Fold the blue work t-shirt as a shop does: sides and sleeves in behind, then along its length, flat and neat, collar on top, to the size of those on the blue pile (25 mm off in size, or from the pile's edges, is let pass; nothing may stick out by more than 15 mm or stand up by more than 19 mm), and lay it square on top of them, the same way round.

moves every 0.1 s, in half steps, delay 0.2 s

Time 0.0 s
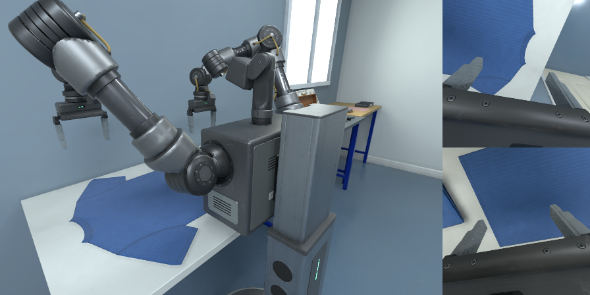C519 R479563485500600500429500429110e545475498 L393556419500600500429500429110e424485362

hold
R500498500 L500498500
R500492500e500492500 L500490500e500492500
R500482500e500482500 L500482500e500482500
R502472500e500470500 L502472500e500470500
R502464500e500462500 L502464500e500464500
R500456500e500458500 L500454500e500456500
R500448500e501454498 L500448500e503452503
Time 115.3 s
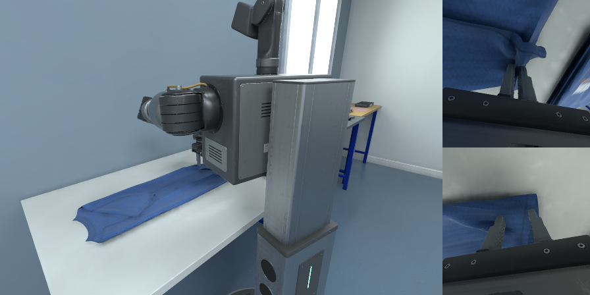C519 R473629546500600499571501571041e527535532 L505630511530591530564458564008e431540474

R500500500
hold
hold
R500506500
R500512500
R500514498
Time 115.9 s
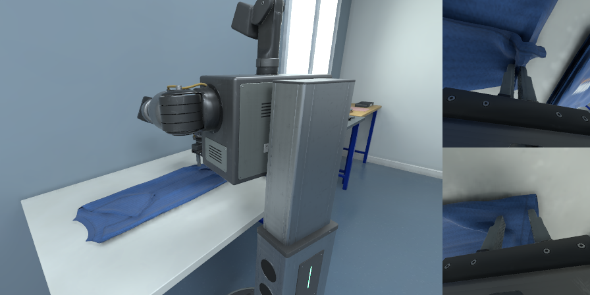C519 R473630546500600500571500571041e526535531 L505630511530591530564458564008e431540474

R500512500
R500510500
R500508500
hold
R500506498500500500495
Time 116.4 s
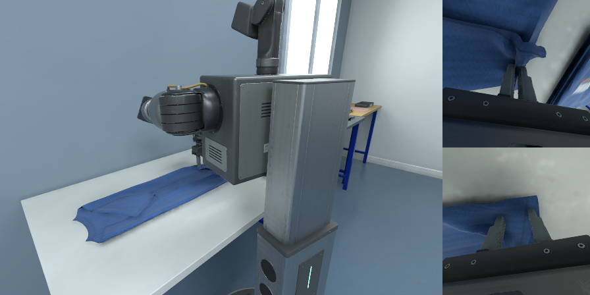C519 R473632546500600500571500571041e526537531 L505630511530591530564458564008e431540474

R497506497
R495506495500500500490
R494506493
R497506495500500500493
R497506495
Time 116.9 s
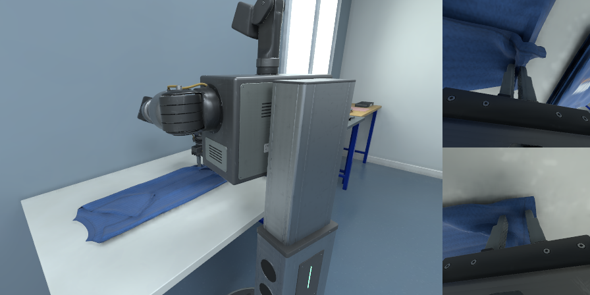C519 R472632545500600500571499570032e525537530 L505630511530591530564458564008e431540474

R497506495498500500495
R497506495
R497508495500500500494
R497506495
R497506495500500500494
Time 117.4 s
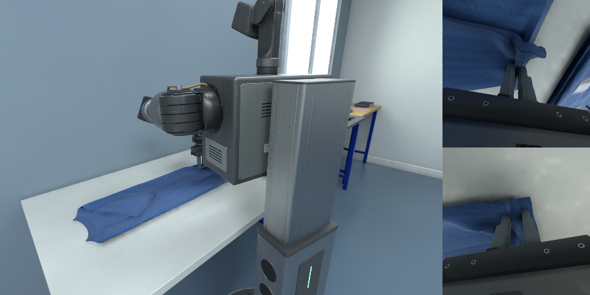C519 R471632545500600500571500570016e525537530 L505630511530591530564458564008e431540474

R495508495
R497508495498500500495
R497506495
R497506495
hold
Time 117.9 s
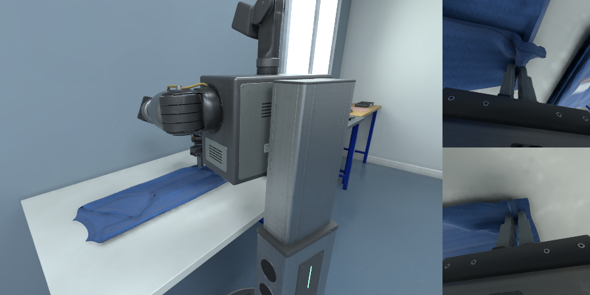C519 R470632544500600500571500570009e524537529 L505630511530591530564458564008e431540474

hold
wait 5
R500502498498498500500 L500496500
R497494497497498503500 L500490498
R497484497495500505500 L497478497
R497472497493500506500 L495470495
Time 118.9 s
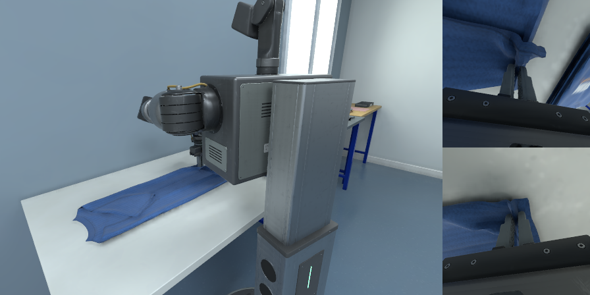C519 R470632543499600499571501571009e524537529 L505630511530591530564458564008e431539474

R497460497492500508500 L492462494
R497454495490500509500 L492458492
R495452495490500511500 L489454490
R492452494490500511500 L491454488e485456498
R492454492490500511500 L488456486
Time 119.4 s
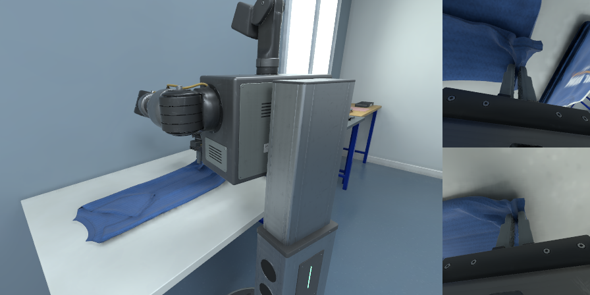C519 R469622542492599493570511570009e530531535 L503620509530591530564457564008e428532473

R491454490488500509500 L486456485
R488454486488500511500 L484456483
R484456483488500511500 L483456482501500498500
R481456480488500511500 L483458482
R481456480490500509500 L481460482
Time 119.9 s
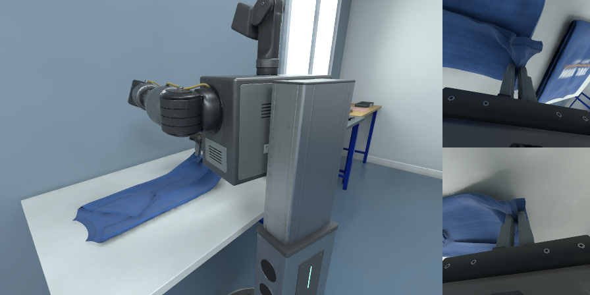C519 R466611539483597483569524569008e536527538 L500609505530590531564457564008e423522470

R478456479490500511500 L479460481
R478458479488500511500 L481462480
R478458479488500511500 L480462478
R478460479490500511500 L480464478e478466479
R478462477490500509500 L476464477502500500500e473468474
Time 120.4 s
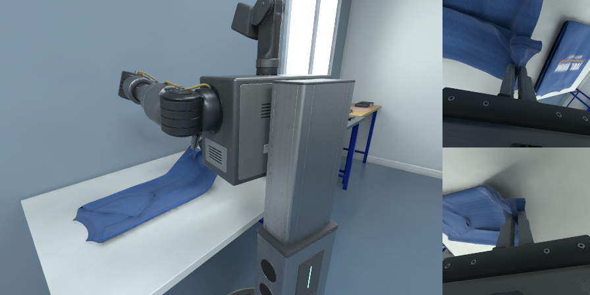C519 R461600534475593475566536566008e538524540 L495599500531590531563456564008e417514466

R475464475490500509500 L477466475e472468472
R473466474492500508500 L475468473501500498500e471470468
R472466472492500510500 L475468475e473470467
R472466472490500511500 L473468474e468476465
R472468472490500509500 L475470473e468478465
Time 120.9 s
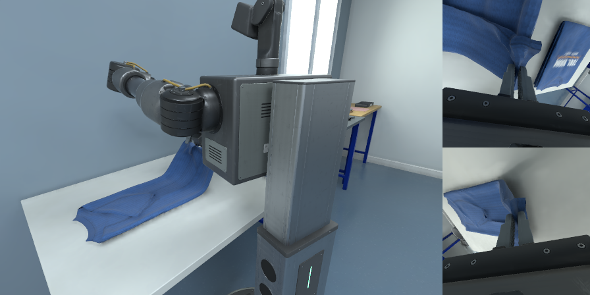C519 R454591528467589468563546563008e538522540 L488590494532589532563455563008e410506458

R472470470492500508500 L472472472e472478464
R469470468494500508500 L472474472e470480462
R469474468493500506500 L472476470e469482460
R470474470493500506500 L472476470e473480459
R473478474493500506500 L473480474e476482461
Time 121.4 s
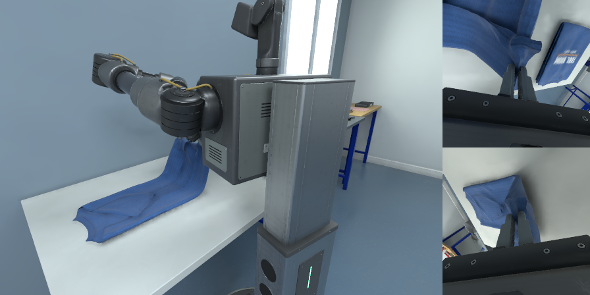C519 R448584521462584462560554559008e536521539 L482584488532589532563455563008e405502451

R478484477495500505500 L478484479e479486466
R484488483497500505500 L486488485e484490475
R489492490 L491492490e490492484
R495496495 L497498495
L498500499
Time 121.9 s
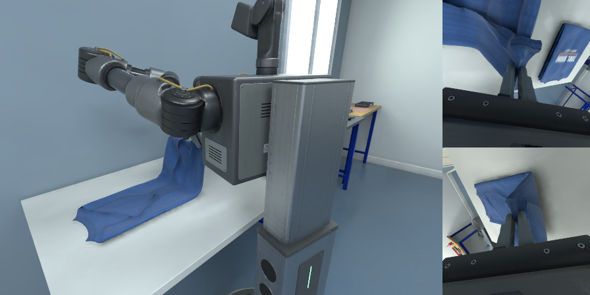C519 R442579515459581459557559557008e533521536 L476579482532589532563455563008e399497441

hold
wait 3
R502500500
L502500500
R502500501 L502500501 B500500502
L502498501502502500500 B500500503
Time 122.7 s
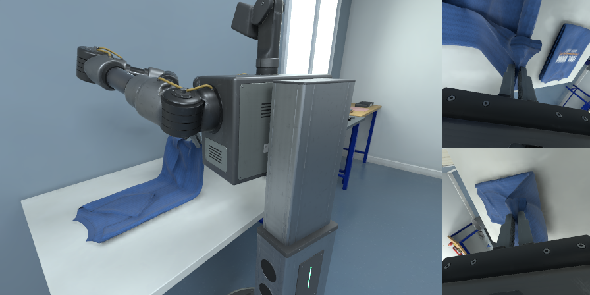C519 R441579515458581459557559557008e533521536 L476579482532589532563455563008e399497441

R503500503 L502498501 B500500505
R505498503500502500500 L502500501 B500500506
R507498504 L505500503 B500500507
R508500508500502500500 L507500504500502500500 B500500508
R511500510498502500500 L508500506500504500500 B500500510
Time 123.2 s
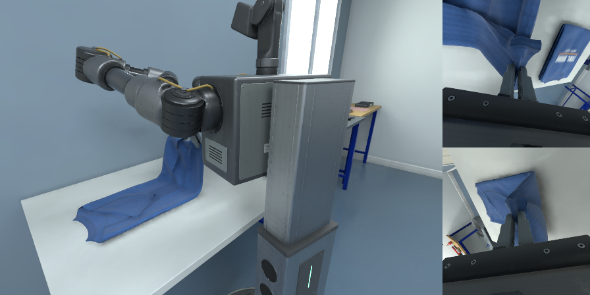C519 R441579514459581458557559558008e532521537 L475579481532589533562454563008e398498439

R513500509500504500500 L508500506 B500500511
R513500511500504500500 L510500506500504500500 B500500512
R516498515500504500500 L512500507500504500500 B500500513
R518498516500504500500 L513500511500504500500 B500500514
R519500518500506500500 L514498513500506500500 B500500515
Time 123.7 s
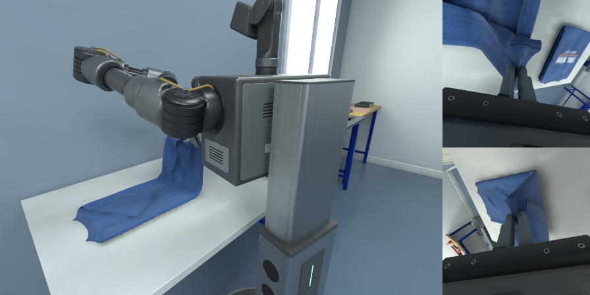C519 R440579513459581458556559558008e530522539 L475579480531589533562454564008e399498436

R521500519500506500500 L514498513500506500500 B500500516
R521500519500506500500 L516500513500506500500 B500500517
R524500523500506500500 L516500513500506500500 B500500517
R526500522500506500500 L518500514500508500500 B500500519
R527500526498508500500 L518500516500508500500 B500500520
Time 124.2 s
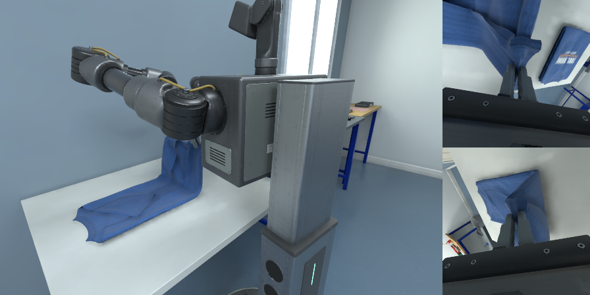C519 R438579512460581458556558559008e529523543 L474579480531589533561455565008e400498431

R527498526498508500500 L519500518500506500500 B500500521
R530498528500508500500 L521498517500508500500 B500500521
R532498527500508500500e539498523 L523498517500508500500 B500500521
R532500529500508500500e541496525 L523500519500508500500 B500500522
R532500531500508500500e541498523 L523500519502508500500 B500500523
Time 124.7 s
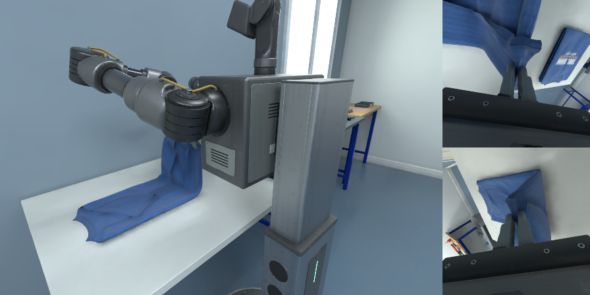C519 R438579511460581457555559559008e527524546 L473579480531589533561455565008e401499427

R532502531500508500500e541504523 L521500519502510500500 B500500524
R532498531500510500500e542504520 L521498519500510500500 B500500524
R535500533500510500500e545506524 L524500521500510500500 B500500525
R537498534500510500500e546506526 L526500522500510500500 B500500525
R538498536500510500500 L527498524500510500500 B500500525
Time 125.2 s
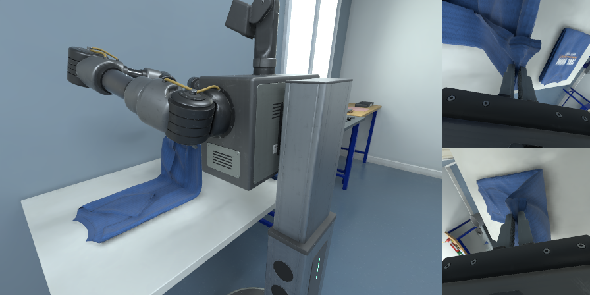C519 R437579510460581457555559559008e525524552 L473579479530589533560455566008e404500421

R537500534500510500500 L526500522500510498500 B500500525
R538502536500510500500 L526500522501510498500 B500500526
R538500536500510500500 L526500522502510500500 B500500526
R538500536500510500500 L526500522500510500500e522492530 B500500525
R540500535500510500500 L529500524500510500500e522492530 B500500525
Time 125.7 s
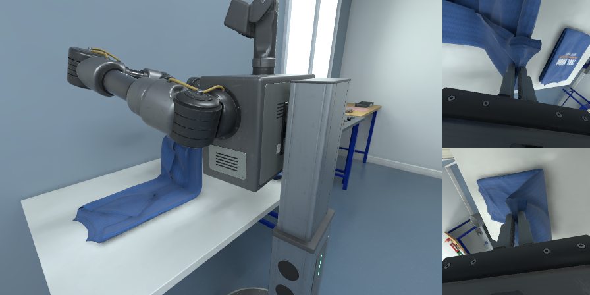C519 R436579510460581457555559560008e523526557 L472579479531589534560454566008e407500415

R540498537500510500500 L527498524500510500500e519498528 B500500525
R538498536500510500500 L526498522500510500500 B500500525
R535500534500510500500 L526500522500510500500 B500500525
R535500534500510500500 L526500522500510500500 B500500525
R538500536500510500500 L526500522500510500500 B500500524
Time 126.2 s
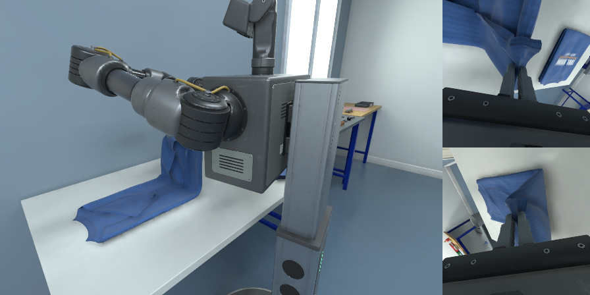C519 R437579510460581457554559560008e522527561 L473579479531589534560455566008e412500411

R538500536500510500500 L526498522500512500500 B500500524
R537500534500510500500 L524500523502510500500 B500500523
R535498533500510500500 L524500521502510500500 B500500522
R535500533500510500500 L524500521500510500500 B500500522
R535500533500508500500 L526498520500510500500 B500500522
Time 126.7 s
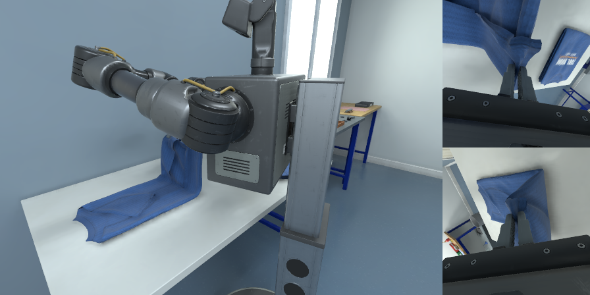C519 R437579510460581457555559560008e521527564 L473579479531589534560454566008e416501407

R532500531500508500500 L524500521500508500500 B500500521
R532498531500508500500 L523500519500508500500 B500500520
R532500529500508500500 L521500519500508500500 B500500519
R532500529500508500500 L521498517500508500500 B500500519
R530500528500508500500 L519498518500508500500 B500500518
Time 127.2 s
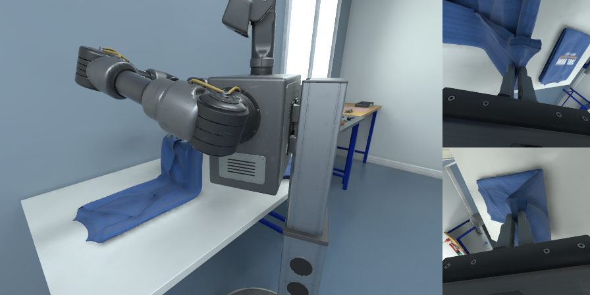C519 R437579511460581457554559560008e520528567 L473579479531589533560455566008e420501404

R527498526500508500500 L518500516502508500500 B500500516
R527500524500508500500 L518500516502508500500 B500500515
R526500522500508500500 L518500516500508500500 B500500515
R524500523500506500500 L516498515500506500500 B500500514
R522498521500506500500 L516500513500506500500 B500500512
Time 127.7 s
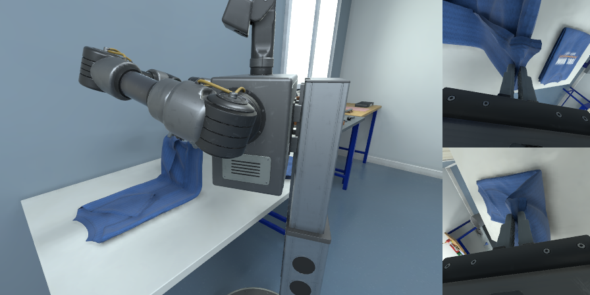C519 R438579511460581457555559559008e520528568 L473579479531589533561454565008e424501403

R521500519500506500500 L515500511500506500500 B500500511
R519500518 L513500511 B500500510
R516500515500504500500 L513498511500504500500 B500500509
R516498515500504500500 L511500510500504500500 B500500508
R514498513500504500500 L510500508500504500500 B500500507
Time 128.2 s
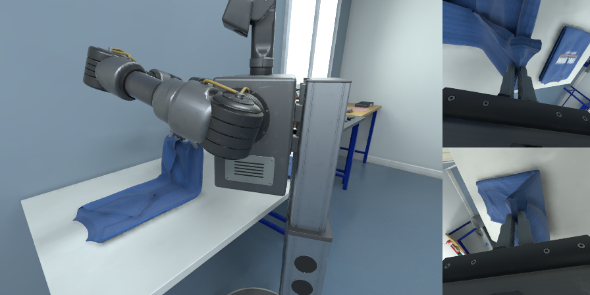C519 R439579512460581458555559559008e521528569 L474579480531589533561455565008e427501402

R513498511500504500500 L510500506500504500500 B500500505
R511500510 L508498506 B500500504
R508500508498502500500 L505500505502502500500
R508500506 L505500503 B500500502
R505500503500502500500 L504500501500502500500
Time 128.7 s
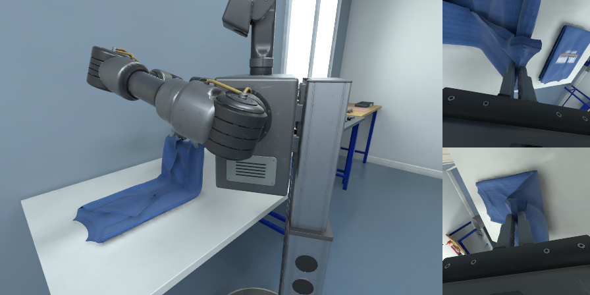C519 R440579513459581458556559558008e523528570 L475579481531589533562455564008e428501402

R504500501 L502498501
R502498501 L502500501
R502498501
R502500501
hold
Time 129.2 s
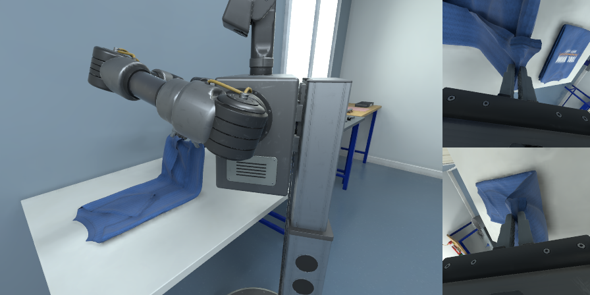C519 R440579514459581458557559558008e524528570 L475579481532589532562455564008e429501403

hold
hold
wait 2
R495496495 L495496495
R489492490502500500500 L489494490
R481488482 L481488480
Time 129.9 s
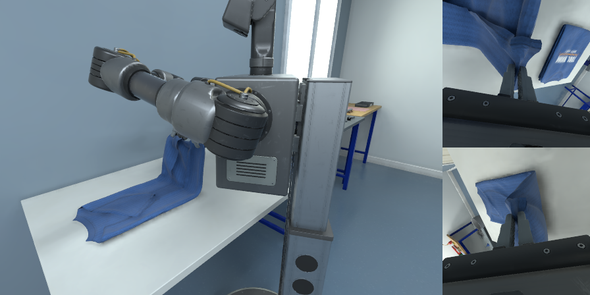C519 R441579514459581458557559558008e524528570 L475579481532589532562455564008e429501403

R475486473503500497500 L475486473
R469484467 L467484465
R462482462503502495500 L461484460
R459484461505502495500 L459484459500502500500
R459486461505500497500 L459486459
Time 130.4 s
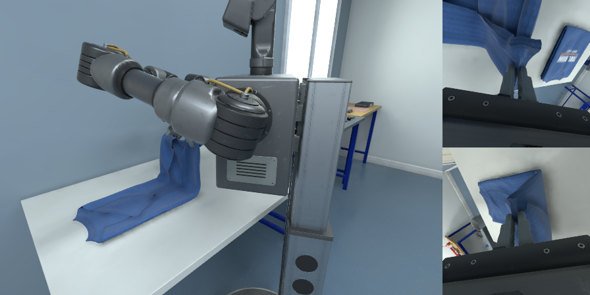C519 R435576508460582460558557559008e516527568 L469576475532589533562455564008e425500397

R461490460505500497500 L459490459
R461492460505502497500 L459494459
R461494460503502497500 L459496459
R461498460503500497500e445474468 L459498459
R459500461505500497500e444468467 L459500459
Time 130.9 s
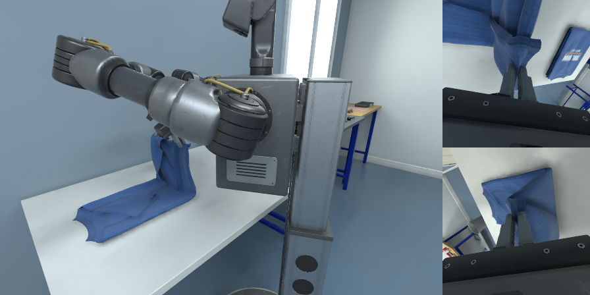C519 R424573497463586464561552561008e495523560 L458573464532589533563454563008e419498382

R461502460505500497500e443474463 L459502459500502498500
R461508458503500495500 L459506459
R459512461503500495500 L459512459
R459518461505500497500 L459516459
R461518460505500497500 L459518459e488508453
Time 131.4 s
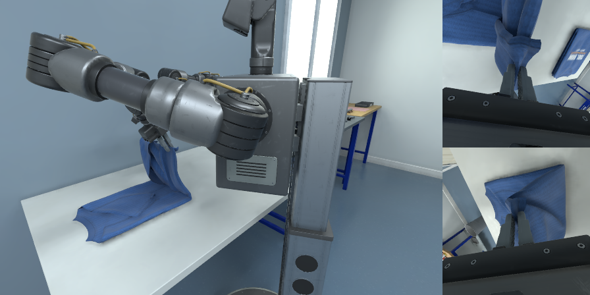C519 R414575487467588467562547562008e481519551 L447575453533589532563454563008e415499370

R463520460503500497500 L459522459502500500500e491508455
R461522460503500497500 L459522459
R464524462505500497500 L462522462
R464524464505500497500 L462524464
R465526466503500497500 L464526464
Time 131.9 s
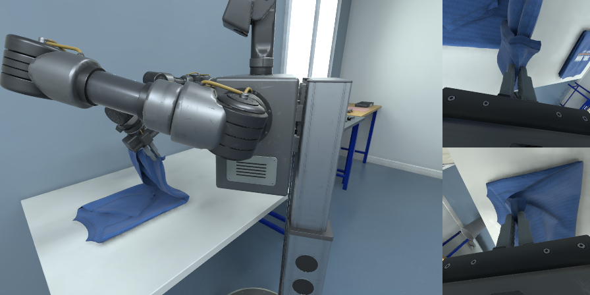C519 R404580477470591470564542564008e468520539 L437580443533588533563453562008e413501359

R467526467503502497500 L464526464
R469530467503502497500 L465530466502500500500
R467532467503500497500 L467532467
R468536469503500497500 L469536468501498498500
R468538469505500497500 L468538469
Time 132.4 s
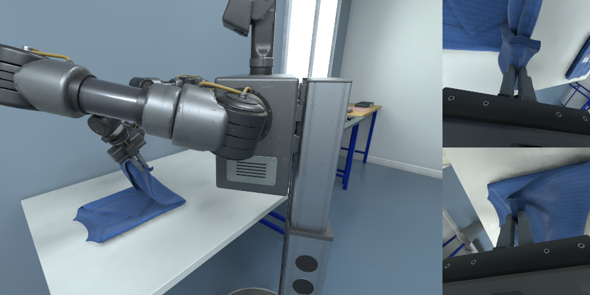C519 R395588469473592473565538565008e459522528 L428587434534588534563452562008e411506351

R469540468505500497500 L468542469
R469540468503500497500 L469544468502500500500
R472542472503500497500 L470544470
R472542472503500497500 L470544470
R472544472503500497500 L472542472501500498500
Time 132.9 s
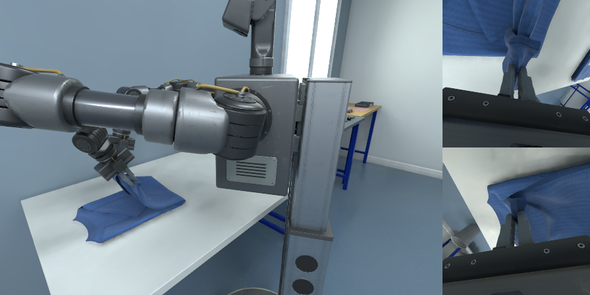C519 R388597462476594476567534567008e453525517 L421597427535587535562451562008e410512346

R473542474504500499500 L475544473
R475542473 L473544474
R475544473 L473544474502500500500
R475544475 L475546473
R476544477 L475546475502500500500e499522494
